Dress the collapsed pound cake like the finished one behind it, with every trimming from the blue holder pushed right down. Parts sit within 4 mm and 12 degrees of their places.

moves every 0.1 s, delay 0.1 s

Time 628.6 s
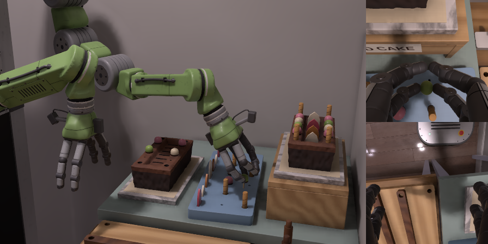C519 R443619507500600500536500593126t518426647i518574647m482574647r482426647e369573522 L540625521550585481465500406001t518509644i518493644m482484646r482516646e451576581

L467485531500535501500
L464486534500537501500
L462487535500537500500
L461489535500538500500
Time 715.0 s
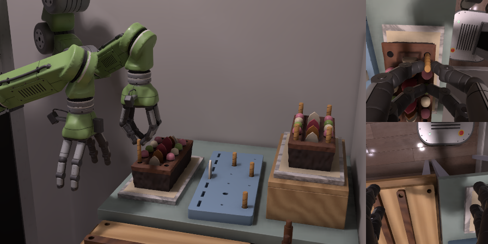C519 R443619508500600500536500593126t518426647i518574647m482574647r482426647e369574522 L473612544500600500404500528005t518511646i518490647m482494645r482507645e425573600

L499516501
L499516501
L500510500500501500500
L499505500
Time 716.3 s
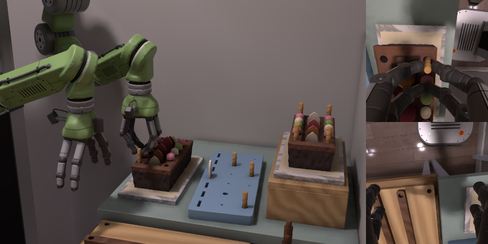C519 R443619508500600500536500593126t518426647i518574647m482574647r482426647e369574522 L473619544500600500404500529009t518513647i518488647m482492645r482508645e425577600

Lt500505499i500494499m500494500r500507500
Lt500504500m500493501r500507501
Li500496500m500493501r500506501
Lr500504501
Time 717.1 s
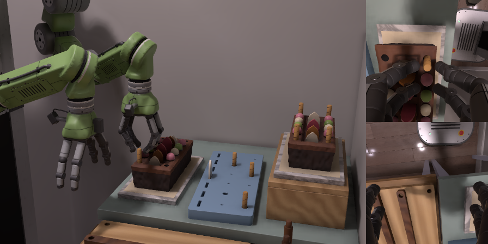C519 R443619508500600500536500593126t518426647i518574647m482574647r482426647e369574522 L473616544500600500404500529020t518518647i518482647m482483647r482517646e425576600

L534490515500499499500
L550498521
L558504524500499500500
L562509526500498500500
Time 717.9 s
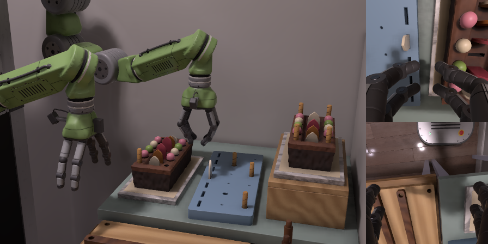C519 R443619508500600500536500593126t518426647i518574647m482574647r482426647e369574522 L514618561499600500403499525020t518518647i518482647m482483647r482517646e446575595

L555515523
L545512519500499499500
L534509514500499499500
L518504508
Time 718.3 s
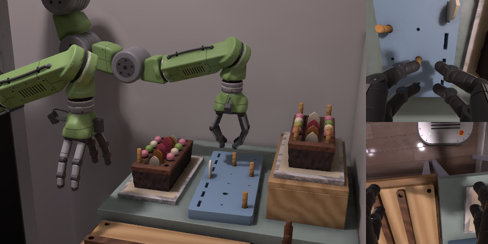C519 R443619508500600500536500593126t518426647i518574647m482574647r482426647e369574522 L536624569498600500403498523020t518518647i518482647m482483647r482517646e463573595

L506501503
hold
hold
hold
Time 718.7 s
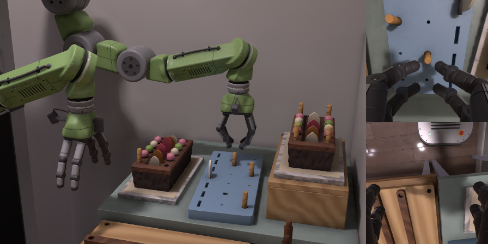C519 R443619508500600500536500593126t518426647i518574647m482574647r482426647e369574522 L539625571499600500403500523020t518518647i518482647m482483647r482517646e467572595

hold
L499500499
L499500499
hold
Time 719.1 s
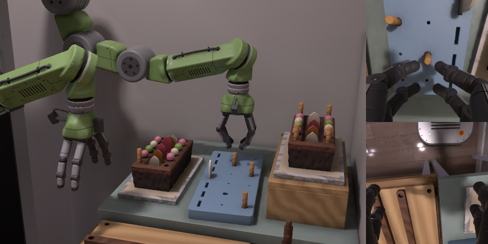C519 R443619508500600500536500593126t518426647i518574647m482574647r482426647e369574522 L539625570500600500403500523020t518518647i518482647m482483647r482517646e466572595

hold
hold
L499508501e499499500
L498516501
L498517501
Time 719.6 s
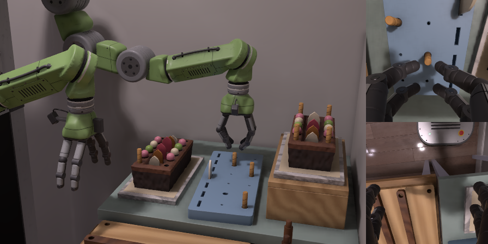C519 R443619508500600500536500593126t518426647i518574647m482574647r482426647e369574522 L539626570500600500403500523020t518518647i518482647m482483647r482517646e466572595

L499512500
hold
L499501500
hold
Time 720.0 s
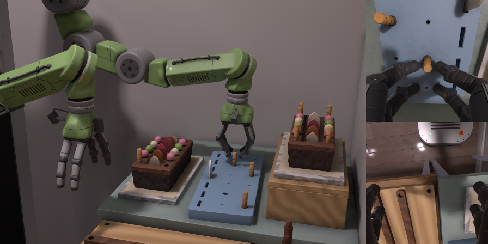C519 R443619508500600500536500593126t518426647i518574647m482574647r482426647e369574522 L539632570500600500403500523020t518518647i518482647m482483647r482517646e466574595

hold
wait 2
L499498501
hold
hold
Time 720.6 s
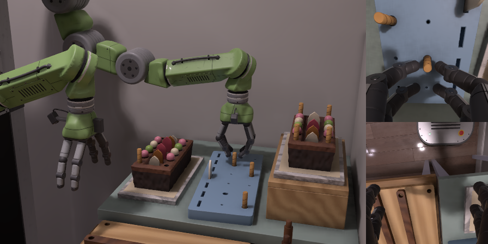C519 R443619508500600500536500593126t518426647i518574647m482574647r482426647e369574522 L539632570500600500403500523020t518518647i518482647m482483647r482517646e466574595

hold
Lt500495500i500505500m500505500r500496501
hold
Lt500495500i500506500m500505500r500495500
Li500503500
Lt500496499i500506498m500506498r500494498
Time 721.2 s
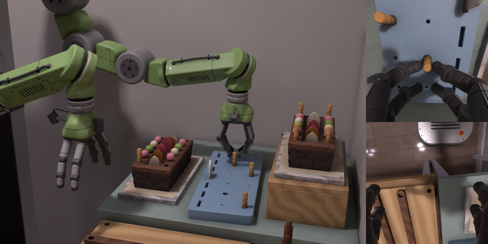C519 R443619508500600500536500593126t518426647i518574647m482574647r482426647e369574522 L539632570500600500403500523011t518513647i518486647m482487647r482513647e466574595

Lt500494497i500509496m500508496r500491496
L499493500m500507497
L500482500t500494498i500509497m500505498
L494473502i500508497
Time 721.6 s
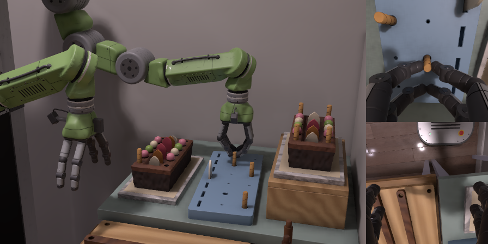C519 R443619508500600500536500593126t518426647i518574647m482574647r482426647e369574522 L539631571500600500403500523007t518511646i518488646m482493644r482507644e466574595

L482470506
L468470512500501500500
L455471517500502500500
L447474520500502500500
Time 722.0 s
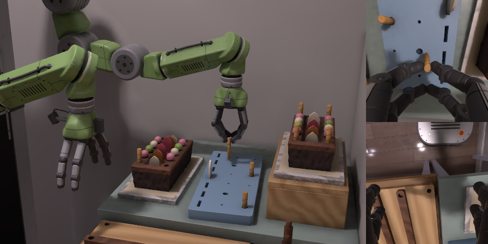C519 R443619508500600500536500593126t518426647i518574647m482574647r482426647e369574522 L532620573500600500403501524006t518511646i518489646m482493644r482507644e460571597

L443477521500502501500
L449482519501503502500
L458489516e465499512
L472497510
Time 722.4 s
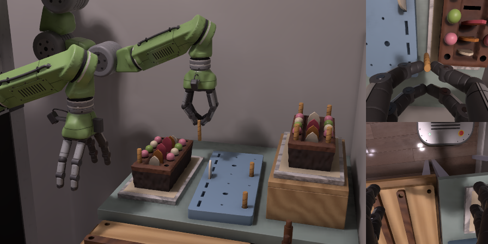C519 R443619508500600500536500593126t518426647i518574647m482574647r482426647e369574522 L511610581502600499404502527006t518511646i518489646m482493644r482507644e440570604

L487504505500501502500
L496506502
L499505501
hold
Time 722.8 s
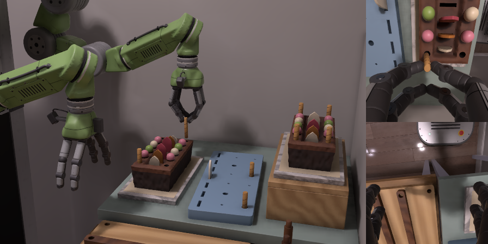C519 R443619508500600500536500593126t518426647i518574647m482574647r482426647e369574522 L504610583500600500404500529006t518511646i518489646m482493644r482507644e434572606

hold
hold
L498501500
L498503500
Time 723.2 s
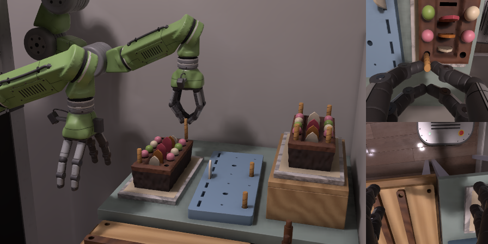C519 R443619508500600500536500593126t518426647i518574647m482574647r482426647e369574522 L504611584500600500404500529006t518511646i518489646m482493644r482507644e434572606

L498504500
L499505500
L499511500
L499516500
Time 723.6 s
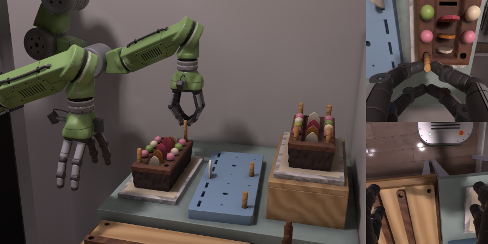C519 R443619508500600500536500593126t518426647i518574647m482574647r482426647e369574522 L504612583500600500404500529006t518511646i518489646m482493644r482507644e434573606

L499515501
L499510501
hold
L499501500
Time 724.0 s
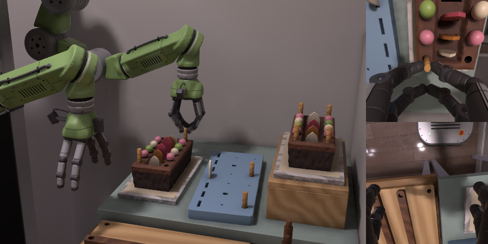C519 R443619508500600500536500593126t518426647i518574647m482574647r482426647e369574522 L504618584499600500404499529006t518511646i518489646m482493644r482507644e433577606

hold
hold
Lt500497499i500503499m500502500r500498500
Lt500501500i500501500m500501500r500499500
Li500499500m500499500r500501500
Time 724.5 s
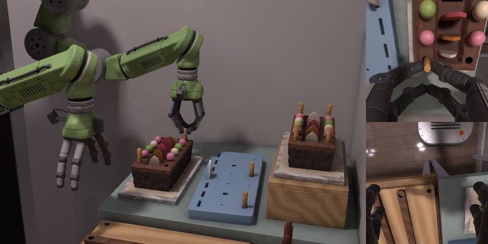C519 R443619508500600500536500593126t518426647i518574647m482574647r482426647e369574522 L504618583500600500404500529006t518511646i518489646m482493644r482507644e433577606

Lt500502500i500498500m500498500r500502500
Lt500502500i500498500m500497500r500503500
Lt500503500i500497500m500497500r500503500
Lt500504500i500496500m500494501r500506501
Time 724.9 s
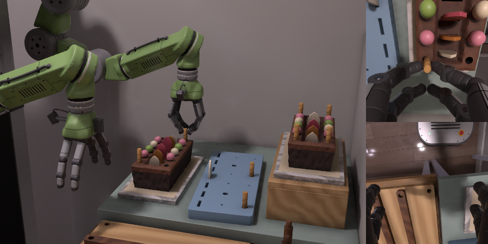C519 R443619508500600500536500593126t518426647i518574647m482574647r482426647e369574522 L504619583499600500404500529010t518513647i518487646m482492645r482509645e433577606

Lm500493501r500506501
Lt500502500m500494501r500506501
Lm500496501r500504501
L499494500
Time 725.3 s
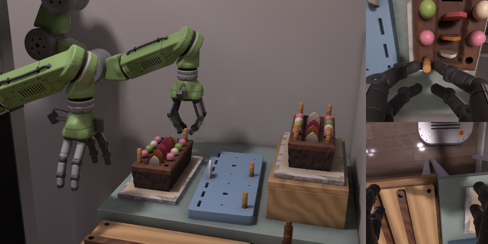C519 R443619508500600500536500593126t518426647i518574647m482574647r482426647e369574522 L504619583500600500404500529018t518517647i518483646m482485646r482515646e433577606

L499485501r500502501
L503480491499499500500
L510484474496499501500
L517493457493498503500
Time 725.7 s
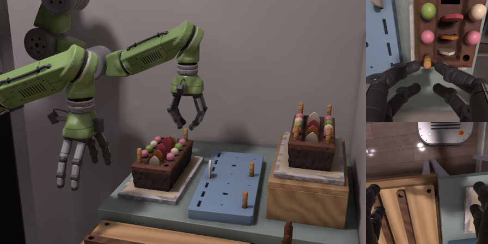C519 R443619508500600500536500593126t518426647i518574647m482574647r482426647e369574522 L504614582500600499404500528018t518517647i518483646m482483646r482517647e434574606

L521503446491498503500m500499500
L522512442490498502500
L520518442489498502500
L516519449489498501500
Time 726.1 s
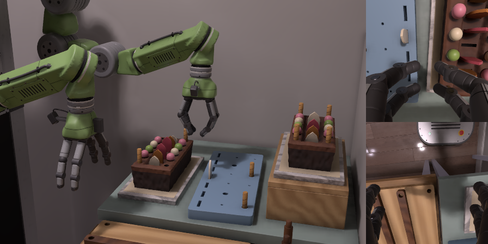C519 R443619508500600500536500593126t518426647i518574647m482574647r482426647e369574522 L512614562495599489403499526018t518517647i518483646m482483646r482518647e446571599

L512516460490498500500
L507511475492498500500
L503505489
hold
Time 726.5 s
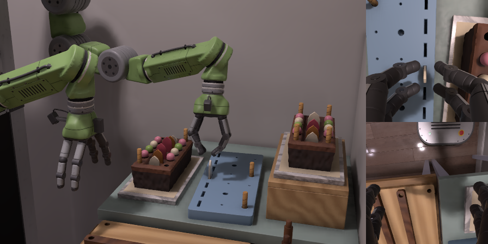C519 R443619508500600500536500593126t518426647i518574647m482574647r482426647e369574522 L518621544493597476403499523018t518517647i518483646m482482646r482518647e454572593

hold
hold
hold
L499509500e499500501
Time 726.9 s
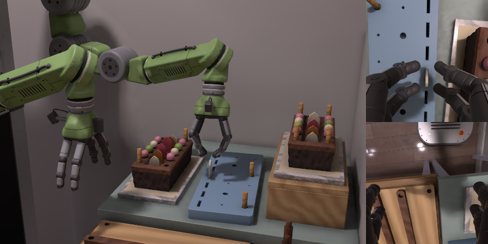C519 R443619508500600500536500593126t518426647i518574647m482574647r482426647e369574522 L518621544494597475403500523018t518517647i518483646m482482646r482518647e454573593

L499517500
L498518500
L499512501
hold
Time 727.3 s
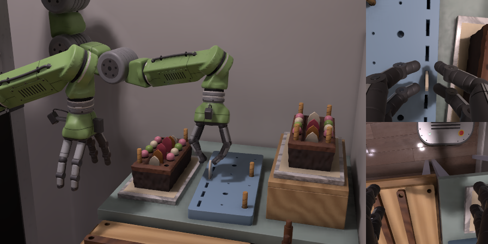C519 R443619508500600500536500593126t518426647i518574647m482574647r482426647e369574522 L518627543494597475403500523018t518517647i518483646m482482646r482518647e453574593

hold
L499499500
hold
Lt500497500i500502500m500502500r500497500
Lt500495500i500504500m500504500r500495500
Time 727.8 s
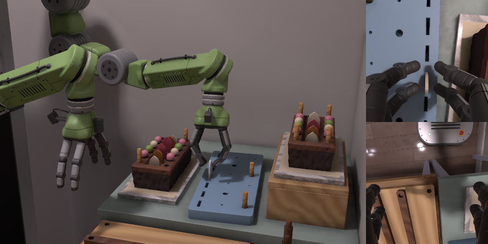C519 R443619508500600500536500593126t518426647i518574647m482574647r482426647e369574522 L518628544494597475403500523018t518517647i518483646m482482646r482518647e453575593

Lt500495500i500504500r500495500
Lt500495500i500505500m500504500r500495500
Lt500495500i500505500m500504500r500495500
Lt500495500i500505500m500504500r500495500
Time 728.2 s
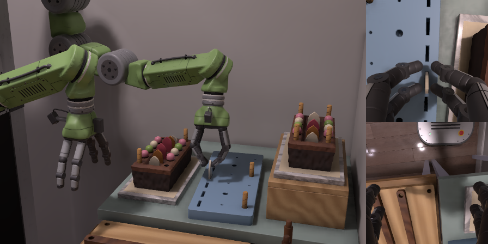C519 R443619508500600500536500593126t518426647i518574647m482574647r482426647e369574522 L518628543494597475403500523009t518512647i518487646m482486646r482513647e453575593

Lt500495500i500505500m500504500r500494500
Lt500496500i500505500m500504500r500494500
Lt500497500i500505500m500499500r500499499
Lt500497498i500504498m500504498r500495497
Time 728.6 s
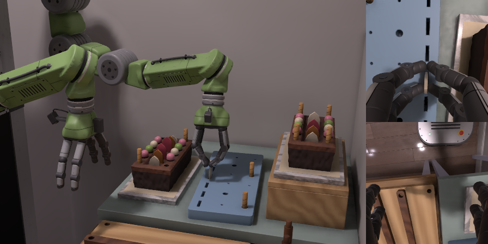C519 R443619508500600500536500593126t518426647i518574647m482574647r482426647e369574522 L518628544494597475403500523000t518506647i518492647m482489647r482508647e453575593

L499498501m500506498r500494497
L499488500i500504497m500506498
L499477500m500505498
L496471501500495500500
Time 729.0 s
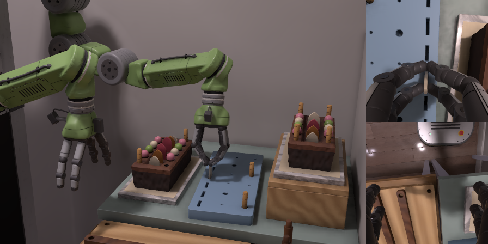C519 R443619508500600500536500593126t518426647i518574647m482574647r482426647e369574522 L518627544494597475403500523000t518506646i518493646m482490647r482507647e453574593

L491470504500488500500
L486470506500479500500
L482471508500472500500
L479473509500468500500e473498510
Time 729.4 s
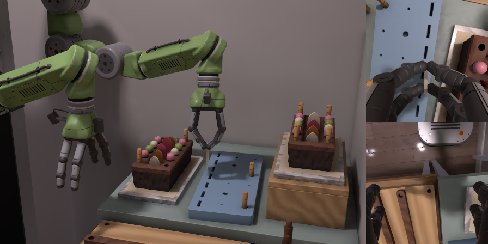C519 R443619508500600500536500593126t518426647i518574647m482574647r482426647e369574522 L515613545500597474400500502000t518506646i518493646m482490646r482507647e446569596

Re501500500 L477474510500465500500e473506510
L476478512500464500500
L475481514500464500500
L474487515501464500500
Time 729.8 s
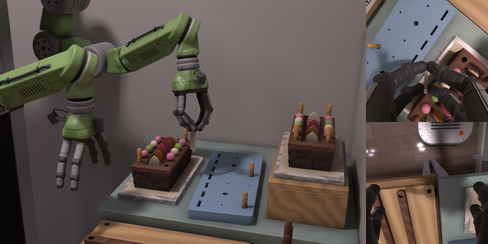C519 R443619508500600500536500593126t518426647i518574647m482574647r482426647e369574522 L506603550513596477411501453000t518506646i518493646m482490646r482507647e433570601

L474494516501463501500
L476503515500465501500
L477511513500467501500
L480518510500470501500
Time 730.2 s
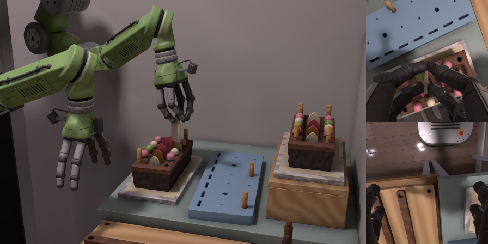C519 R443619508500600500536500593126t518426647i518574647m482574647r482426647e369574522 L497601555522596485441501420000t518506646i518493646m482490646r482507647e426572605

L484520506499475501500
L491517503499485500500
L496512501500495500500
L499506501
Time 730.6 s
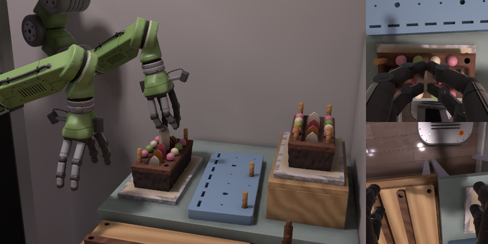C519 R443619508500600500536500593126t518426647i518574647m482574647r482426647e369574522 L491608558525596492471500404000t518506646i518493646m482490646r482507647e419574609

Lt500498499i500503499
L500500500
hold
hold
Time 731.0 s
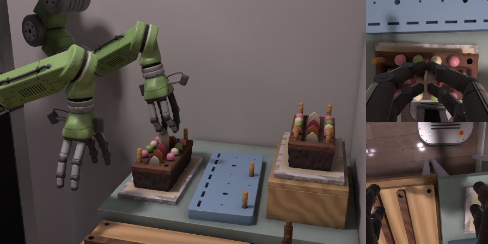C519 R443619508500600500536500593126t518426647i518574647m482574647r482426647e369574522 L491610558525597493472500404000t518506646i518493646m482490646r482507647e419575609

L499500500
L498502500
L499504500
L499505500t500497499i500504498
L499507500
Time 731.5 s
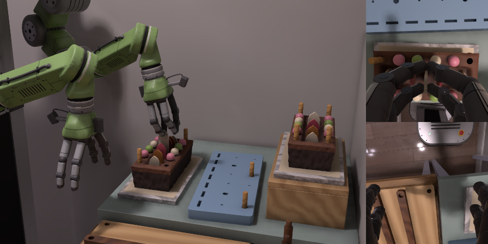C519 R443619508500600500536500593126t518426647i518574647m482574647r482426647e369574522 L491611558525597492472500404000t518506646i518493646m482490646r482507647e418575609

L499509500
L499510500t500498499i500503499
L499509501
Le504517497
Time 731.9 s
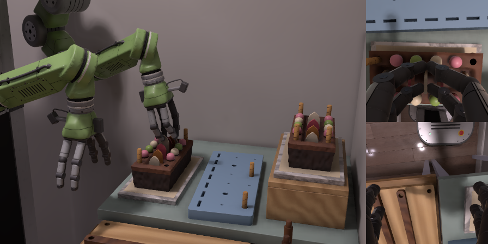C519 R443619508500600500536500593126t518426647i518574647m482574647r482426647e369574522 L490615558525597493471500404000t518506646i518493646m482490646r482507647e418577609

L500501501
Lr500495498
hold
L499500500
Lt500500499i500501499m500503499r500498498
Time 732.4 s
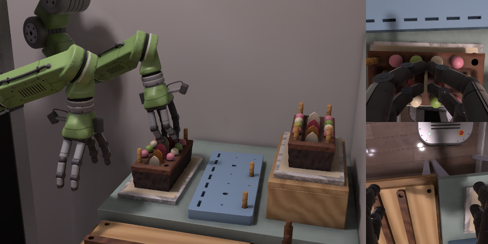C519 R443619508500600500536500593126t518426647i518574647m482574647r482426647e369574522 L491616558525597493472500404000t518506646i518492646m482490646r482507647e418579609

Lt500505500i500497500m500499500r500503499
Lt500508500i500494500m500496500r500507500
Lt500507501i500494501r500507501
Lr500505501
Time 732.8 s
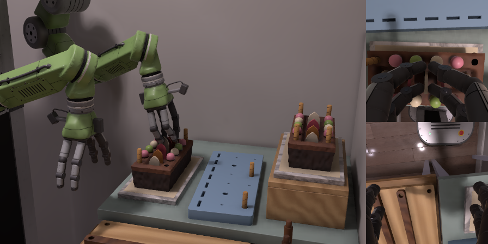C519 R443619508500600500536500593126t518426647i518574647m482574647r482426647e369574522 L491616558525597493472500404004t518510646i518490646m482489646r482510646e418579609

Lr500502500
hold
L499496501
L499489501
